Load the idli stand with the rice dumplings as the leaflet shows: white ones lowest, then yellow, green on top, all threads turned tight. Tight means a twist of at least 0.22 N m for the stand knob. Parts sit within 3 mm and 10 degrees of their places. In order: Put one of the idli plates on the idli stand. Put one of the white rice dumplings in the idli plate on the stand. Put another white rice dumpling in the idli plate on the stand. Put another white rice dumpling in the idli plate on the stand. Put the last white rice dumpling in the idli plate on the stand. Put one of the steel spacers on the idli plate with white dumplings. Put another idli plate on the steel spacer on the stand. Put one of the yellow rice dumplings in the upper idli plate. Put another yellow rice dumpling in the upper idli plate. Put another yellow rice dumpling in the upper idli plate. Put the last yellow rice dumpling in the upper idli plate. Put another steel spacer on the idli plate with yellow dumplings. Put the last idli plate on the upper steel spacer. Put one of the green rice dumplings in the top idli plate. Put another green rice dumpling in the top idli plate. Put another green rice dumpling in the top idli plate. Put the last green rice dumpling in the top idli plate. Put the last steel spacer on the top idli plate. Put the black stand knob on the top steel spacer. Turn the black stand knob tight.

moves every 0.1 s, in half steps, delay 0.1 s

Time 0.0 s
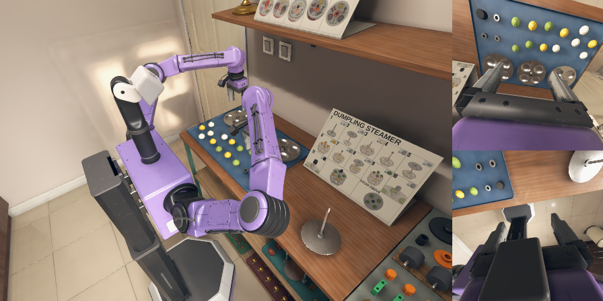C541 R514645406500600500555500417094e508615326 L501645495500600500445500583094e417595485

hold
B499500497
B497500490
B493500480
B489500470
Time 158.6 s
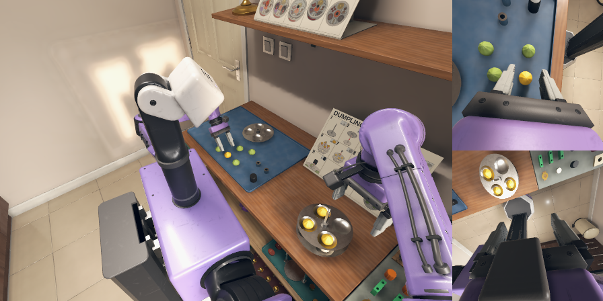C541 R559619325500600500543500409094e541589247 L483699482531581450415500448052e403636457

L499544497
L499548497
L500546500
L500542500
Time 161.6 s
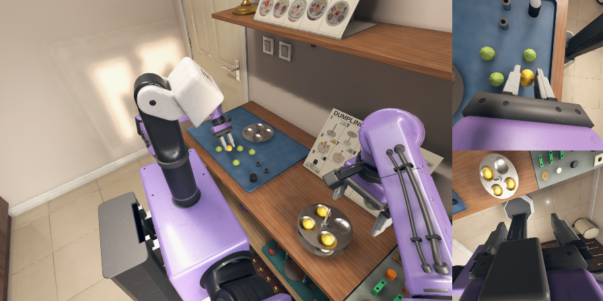C541 R559619325500600500543500409094e541589247 L487696480529581450414500449031e404636458

L626460437500514500500
L628466435500516500500
L629466433500516500500
L629466433501516498500
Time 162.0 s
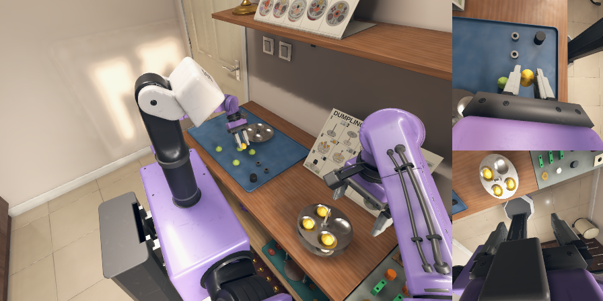C541 R559619326500600500542500409094e541589247 L506688470525581447410499457030e417632465

L630468432499514497500
L628468430499514497500
L628470428498512499500e619476507
L625470421500514500500e620480498
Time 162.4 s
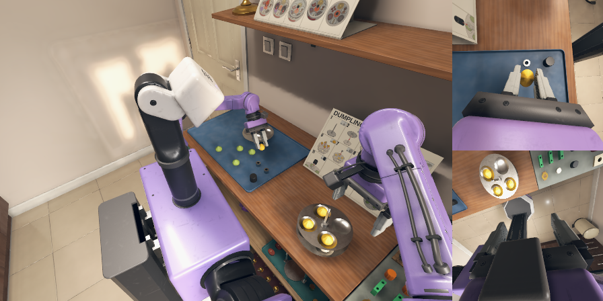C541 R559619325500600500543500409094e541589247 L527683459520581445406499465030e435627469

L621472416501514498500
L617474408501514498500
L611476402499514497500
L604478395498516499500
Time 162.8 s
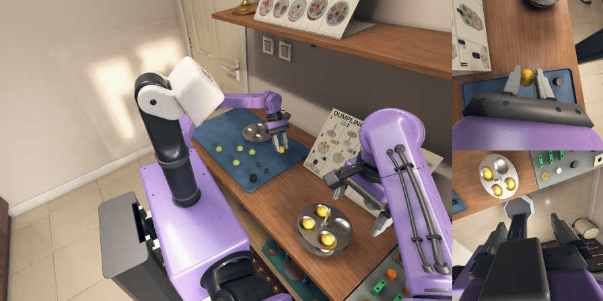C541 R559619325500600500543500409094e541589247 L547678446515582444404499473030e455623468

L597480387498516499500
L587484380501516498500
L579488372501516498500
L566492366501518498500
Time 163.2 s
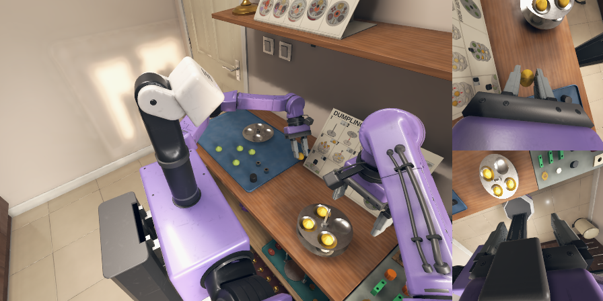C541 R559619325500600500543500409094e541589247 L563675429510581443402499482030e474621462

L555494361499518497500
L546496356498516499500
L541498356498516499500
L537500355498514499500
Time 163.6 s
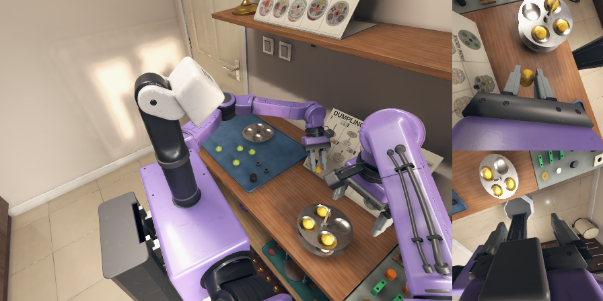C541 R559619325500600500543500409094e541589247 L572674406504581442400499492030e488621453

L535502354499514497500
L529504352501514498500
L522508352501514498500
L511514357500514500500
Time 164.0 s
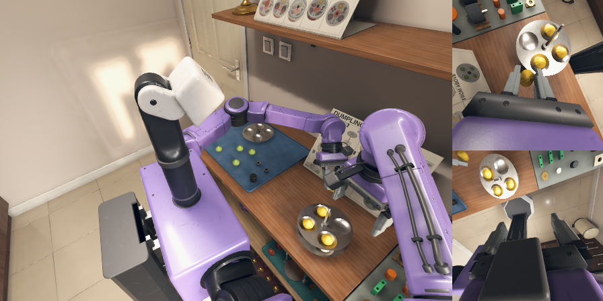C541 R559619325500600500542500409094e541589247 L578674383499581442400499500030e499622442

L500524366498514499500
L494534399498510499500
L495540433
L497532469
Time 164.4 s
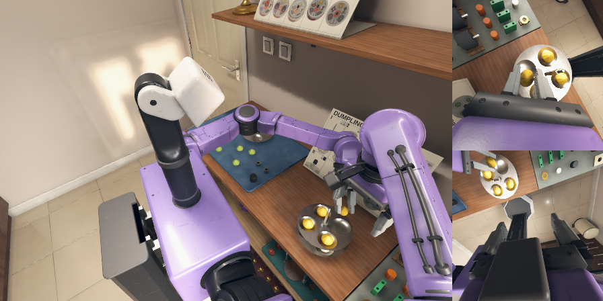C541 R559619325500600500542500409094e541589247 L579677361495582442400499508030e507624430

L499520487
hold
hold
hold
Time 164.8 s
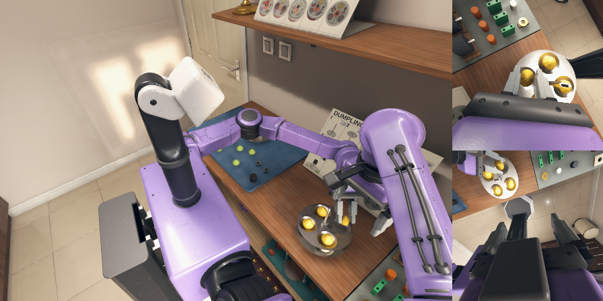C541 R559619325500600500543500409094e541589247 L579681357494581442400500509030e508626428

L500500500500502500500
hold
hold
hold
L497514501
